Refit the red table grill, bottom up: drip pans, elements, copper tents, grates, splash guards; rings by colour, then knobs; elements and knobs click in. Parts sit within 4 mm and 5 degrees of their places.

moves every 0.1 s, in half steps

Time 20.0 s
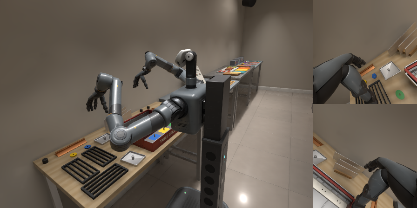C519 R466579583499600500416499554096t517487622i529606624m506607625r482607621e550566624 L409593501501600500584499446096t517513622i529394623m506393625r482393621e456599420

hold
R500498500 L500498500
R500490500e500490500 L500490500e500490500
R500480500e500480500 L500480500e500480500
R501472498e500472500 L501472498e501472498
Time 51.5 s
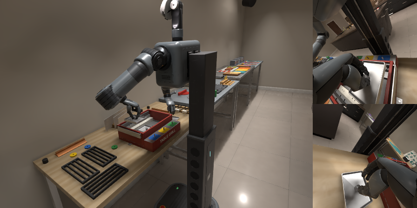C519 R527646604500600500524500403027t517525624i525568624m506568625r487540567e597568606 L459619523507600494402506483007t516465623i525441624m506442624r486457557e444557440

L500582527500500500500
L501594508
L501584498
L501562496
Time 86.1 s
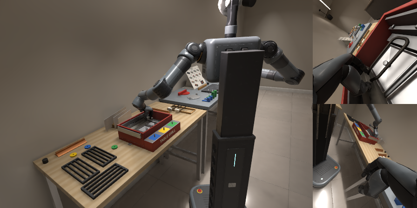C519 R670622609500600500400500491025t517526624i525568624m506568624r487541567e720565532 L477647580488596526436513425030t516477623i525433624m506428624r486457556e506562487

hold
hold
L499514502
L499500502e495492496
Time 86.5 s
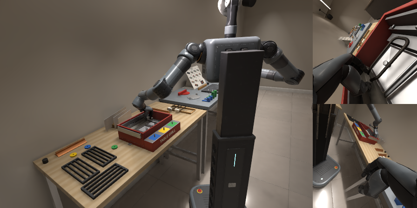C519 R669622609500600500400500492025t517526624i525568624m506568624r487541567e720565532 L477647580488596526436512424030t516476623i525433625m506428625r486457556e506562487

L500494503e492490497
L500492503
hold
hold
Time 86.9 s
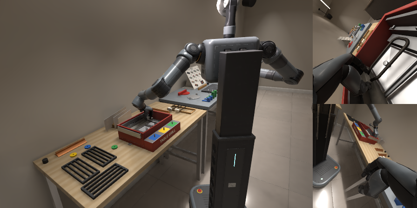C519 R669621609500600500400500492025t517526624i525568624m506568624r487541567e720565531 L477647580488596525436512424030t516476623i525432625m506427625r486457556e505560486

hold
L500492503
Lt506457481i498522492m500523491
L499496502t502484496i499508498m500509498
L497498500t500501500i500499500m500499500
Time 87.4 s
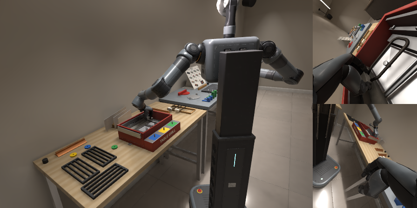C519 R669621609500600500400500492025t517526624i525568624m506568624r487541567e720565532 L477646580488596525436512425030t516477623i525432625m506427625r486457556e505560486

Lt500501500
L497496500t500501500i500498500m500499500
L497480500t500501500i500497500m500499500
L497456500t500505499i501494500m500496499r500500501
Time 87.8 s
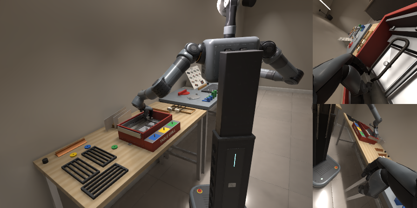C519 R669622610500600500400500492025t517526624i525568624m506568624r487541567e720565532 L477645580489596526435513425036t516480623i526430625m506425625r486457556e505560486

L498428503t501511500i501488500m500490499r500501505
L502412501500498500500i501489499m500490499
L510416513499490502500t501506501i501493500m500495500r500501505
L520434527499482502500t500501501m500501500r500501505e489460482
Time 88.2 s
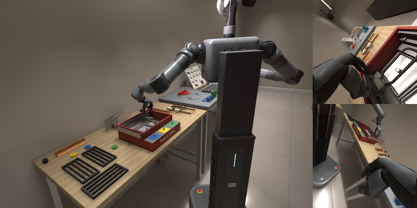C519 R669622609500600500400500492025t517526624i525568624m506568624r487541567e720565532 L477628582487596525438512423056t517490623i527418624m506415624r487458561e503552480

L529460544499472502500r500501505e488472493
L536484552498466503500t500499500m500502500r500501504e496498502
L541500558498464503500e517540510
L543508559500462503500e546584519
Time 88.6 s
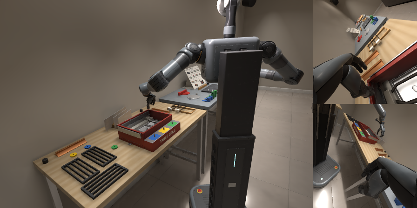C519 R669622610500600500400500492025t517526624i525568624m506568624r487541567e720565532 L484623592481596520456509411055t517489624i527418625m506417625r487460566e503552481

L545510561500460503500
L545510561499458502500
L545510561499458502500
L543512559498460503500
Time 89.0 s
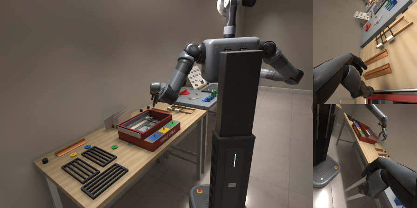C519 R669622609500600500400500492025t517526624i525568624m506568624r487541567e720565532 L493625605475596513484509402054t517489624i527418625m506418625r487460567e518574489

L542514561496462502500
L542512561496462502500
L543512559497460500500
L545510561497460500500e544532578
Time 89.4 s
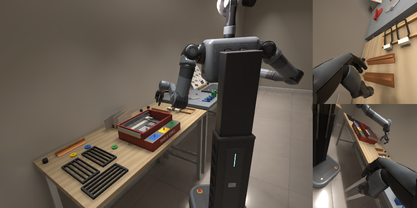C519 R669622610500600500400500492025t517526624i525568624m506568624r487541567e720565532 L502627618472596502513506401054t517489624i527418625m506418625r487460567e535588506

L545510561496462502500e511516576
L542510561496462502500e497508578
L539510561497460500500e502506584
L540510560498462499500e506504586
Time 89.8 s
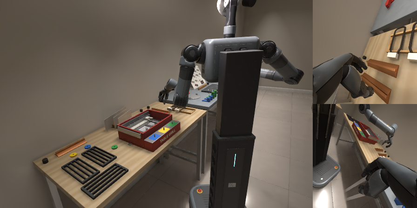C519 R669622609500600500400500492025t517526624i525568624m506568624r487541567e720565532 L511630631472596491541504409054t517489624i527418625m506418625r487460567e536590524

L542508561498462499500e510500590
L545508561498462499500e512492594
L545508561498462499500e507482598
L540512560498462499500e507476598
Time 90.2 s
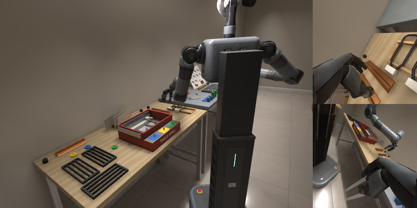C519 R669622610500600500400500492025t517526624i525568624m506568624r487541567e720565532 L521632643477596482565502424054t517489624i527418625m506418625r487460567e538589544

L537524555498464499500e516472592
L534538548498470499500e519470582
L523548532498480499500e514476558
L511548516500490500500e505486531
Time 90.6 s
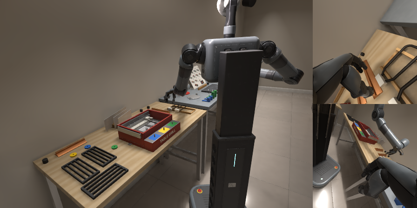C519 R669622610500600500400500492025t517526624i525568624m506568624r487541567e720565531 L527639653481595476580501440054t517489624i527418625m506418625r487460567e542583561

L502532504
L498510499501500498500
hold
hold
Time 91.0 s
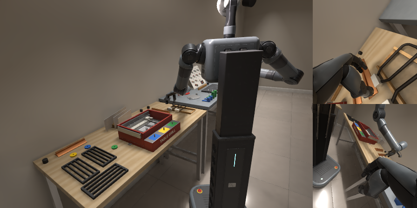C519 R669622609500600500400500492025t517526624i525568624m506568624r487541567e720565532 L528643654482595476581501441054t517489624i527418625m506418625r487460567e542582562

L500518500
L500536500
L501544498e498494509
L501540498t500497500i500503500m500503500e492492511
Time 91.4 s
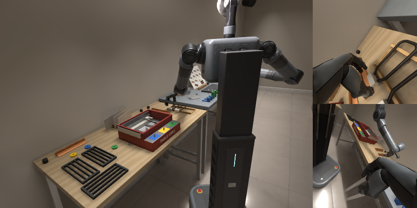C519 R669622610500600500400500492025t517526624i525568624m506568624r487541567e720565532 L528649653482595476581500441054t517489624i527418625m506418625r487460567e542582564

L500532500t500495500i500505500m500505500
L500524500m500505500
L500512500t500496500i500505500m500505500
Lt500496500i500505500m500505500
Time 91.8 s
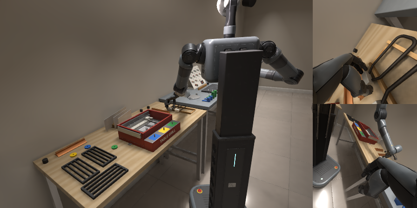C519 R669622610500600500400500492025t517526624i525568624m506568624r487541567e720565532 L528655653482595476581500441045t517484624i526423625m506423625r487460567e542581565

Lt500496500i500505500m500505500
Lt500496500i500505500m500505500
Lt500496500i499505500m500505500
Lt500491499i500505499m500504499
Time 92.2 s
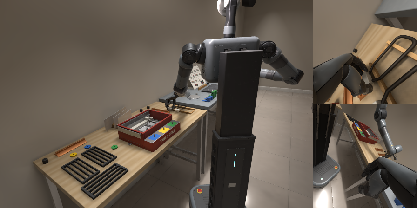C519 R669622610500600500400500492025t517526624i525568624m506568624r487541567e720565532 L528654653482595476581500441037t517482624i526428625m506428625r487460567e542581565

Lt503468491i499515496m500514495r500500498
Lt506449476i498525491m500524489r500500497
Lt508445470i498529489m500527486
Lt508445470i497531488m500530486r500500497
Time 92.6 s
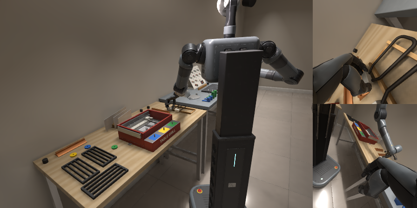C519 R669622610500600500400500492025t517526624i525568624m506568624r487541567e720565532 L528655653482595476581500441033t516478623i526429625m506428624r487460564e542581565

Lr500500497
hold
Lt510446469m500530485r500500497
hold
L500498500
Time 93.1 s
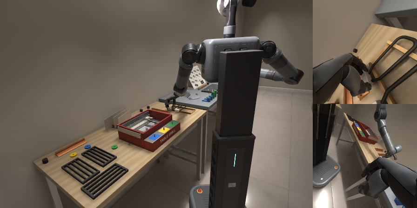C519 R669622610500600500400500492025t517526624i525568624m506568624r487541567e720565532 L528655653482595476581500441032t515478623i526429625m506428625r487460560e542581565

L500486500r500499497
L498470499500502500500
L495450494
L491432488500502500500
